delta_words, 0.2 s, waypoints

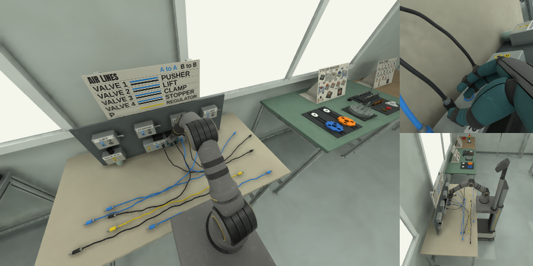R -160 661 550, 7 91 41, -89 25 -39, 24, tips 13 21 104, 20 58 105, 5 58 105. Base. Camera 759, 0 72 69, 100 0 0

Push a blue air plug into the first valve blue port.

R right 2 up 28 near 33 tipnear 1 ccw 5 close 1t500500500i500500500m500499500 B500500500
